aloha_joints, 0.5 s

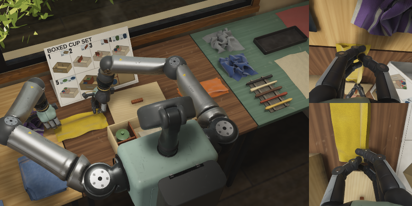R joints 96 2 -103 67 -70 16 153, 591 71 52, -1 20 -98, 100 7 0, 0, tips 0 -5 144, 23 -3 145, 0 11 150, -23 -3 145. L joints 110 44 -125 87 -62 23 -45, 591 290 52, 1 -19 -98, 100 1 1, 0, tips 0 5 145, 23 4 145, 0 -9 149, -23 -1 142. Torso joints 612. Base. Camera -525 382 1554, 55 -30 -78, -42 -91 5
[1.919, 0.770, -2.173, 1.522, -1.078, 0.394, -0.792, 0.00, 0.000, 0.005, 0.145, 0.023, 0.004, 0.145, 0.000, -0.009, 0.149, -0.023, -0.001, 0.142, 1.674, 0.038, -1.791, 1.163, -1.224, 0.274, 2.674, 0.00, 0.000, -0.005, 0.144, 0.023, -0.003, 0.145, 0.000, 0.011, 0.150, -0.023, -0.003, 0.145, 0.612, 0.000, 0.000, 0.000]

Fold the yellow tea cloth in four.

[1.878, 0.753, -2.177, 1.499, -1.055, 0.367, -0.789, 0.00, 0.000, -0.003, 0.141, 0.023, 0.004, 0.145, 0.000, 0.002, 0.145, -0.023, 0.000, 0.142, 1.646, 0.006, -1.820, 1.108, -1.215, 0.265, 2.650, 0.00, 0.000, 0.002, 0.142, 0.023, -0.003, 0.145, 0.000, -0.003, 0.145, -0.023, -0.003, 0.145, 0.612, 0.000, 0.000, 0.000]
